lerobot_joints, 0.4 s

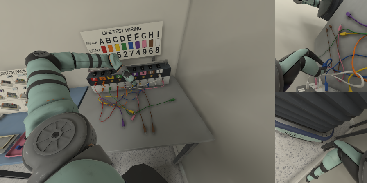R joints -15 13 -17 52 36 -22 -64, 57 -299 383, -21 -43 -88, 50 72 -47, 81, tips 13 -10 103, 18 89 104, 3 90 105. L joints 95 103 -105 95 -45 65 41, 462 413 962, 40 -5 -91, 12 99 0, 0, tips 12 -31 104, 13 -50 105, 6 -37 53. Torso joints 220. Base. Head 41 37. Camera 137 58 1349, 51 52 -68, 65 -76 -10
{"right_j1.pos": -15.2, "right_j2.pos": 13.3, "right_j3.pos": -16.6, "right_j4.pos": 51.9, "right_j5.pos": 35.9, "right_j6.pos": -21.6, "right_j7.pos": -63.6, "right_grip.pos": 100, "right_thumb_x.pos": 12.6, "right_thumb_y.pos": -10.4, "right_thumb_z.pos": 103.3, "right_index_x.pos": 17.8, "right_index_y.pos": 89.0, "right_index_z.pos": 104.3, "right_middle_x.pos": 3.4, "right_middle_y.pos": 89.7, "right_middle_z.pos": 105.3, "left_j1.pos": 94.8, "left_j2.pos": 102.6, "left_j3.pos": -105.0, "left_j4.pos": 95.4, "left_j5.pos": -45.1, "left_j6.pos": 65.1, "left_j7.pos": 40.7, "left_grip.pos": 0, "left_thumb_x.pos": 12.5, "left_thumb_y.pos": -30.7, "left_thumb_z.pos": 104.0, "left_index_x.pos": 13.2, "left_index_y.pos": -49.6, "left_index_z.pos": 104.7, "left_middle_x.pos": 5.5, "left_middle_y.pos": -37.4, "left_middle_z.pos": 52.9, "t1.pos": 220.4, "forward.pos": 0.0, "left.pos": 0.0, "turn_left.pos": 0.0, "pan.pos": 40.8, "tilt.pos": 36.7}

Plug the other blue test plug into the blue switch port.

{"right_j1.pos": -15.2, "right_j2.pos": 13.3, "right_j3.pos": -16.6, "right_j4.pos": 51.9, "right_j5.pos": 35.9, "right_j6.pos": -21.6, "right_j7.pos": -63.6, "right_grip.pos": 100, "right_thumb_x.pos": 12.6, "right_thumb_y.pos": -10.3, "right_thumb_z.pos": 103.3, "right_index_x.pos": 17.8, "right_index_y.pos": 89.0, "right_index_z.pos": 104.3, "right_middle_x.pos": 3.4, "right_middle_y.pos": 89.6, "right_middle_z.pos": 105.3, "left_j1.pos": 94.5, "left_j2.pos": 108.8, "left_j3.pos": -104.6, "left_j4.pos": 101.1, "left_j5.pos": -46.0, "left_j6.pos": 52.6, "left_j7.pos": 58.9, "left_grip.pos": 0, "left_thumb_x.pos": 16.0, "left_thumb_y.pos": -48.8, "left_thumb_z.pos": 96.9, "left_index_x.pos": 16.1, "left_index_y.pos": -33.8, "left_index_z.pos": 98.1, "left_middle_x.pos": 5.5, "left_middle_y.pos": -36.9, "left_middle_z.pos": 53.1, "t1.pos": 220.4, "forward.pos": 0.0, "left.pos": 0.1, "turn_left.pos": 0.0, "pan.pos": 40.7, "tilt.pos": 36.7}
